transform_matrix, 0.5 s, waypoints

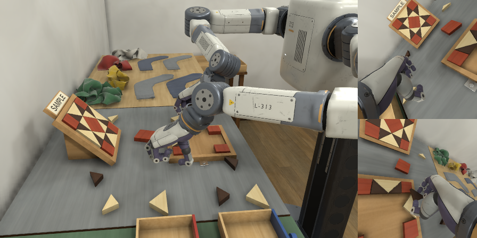R 470 23 56, 0 1 -100, 84 -54 0, 14, tips 18 27 107, 17 66 108, 6 45 63, -10 42 56, -22 42 51. L 554 285 59, 0 -2 -100, -93 37 0, 29, tips 16 -17 107, 16 -77 108, 6 -44 74, -10 -40 66, -21 -39 59. Camera 587 899 475, -8 -90 -43, -100 9 0
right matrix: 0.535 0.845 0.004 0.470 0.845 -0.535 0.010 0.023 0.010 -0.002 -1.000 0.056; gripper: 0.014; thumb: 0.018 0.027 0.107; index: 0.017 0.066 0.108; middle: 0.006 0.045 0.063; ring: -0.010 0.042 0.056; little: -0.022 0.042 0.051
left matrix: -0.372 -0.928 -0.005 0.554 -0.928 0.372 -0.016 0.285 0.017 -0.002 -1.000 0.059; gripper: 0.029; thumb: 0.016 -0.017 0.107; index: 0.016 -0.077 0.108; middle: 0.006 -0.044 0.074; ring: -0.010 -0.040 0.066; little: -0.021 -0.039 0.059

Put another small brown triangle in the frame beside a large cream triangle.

right matrix: 0.703 0.711 -0.005 0.421 0.711 -0.703 -0.001 0.044 -0.004 -0.003 -1.000 0.039; gripper: 0.000; thumb: 0.018 0.033 0.104; index: 0.019 0.059 0.105; little: -0.021 0.042 0.051
left matrix: 0.013 -1.000 0.000 0.587 -1.000 -0.013 -0.004 0.366 0.004 0.001 -1.000 0.039
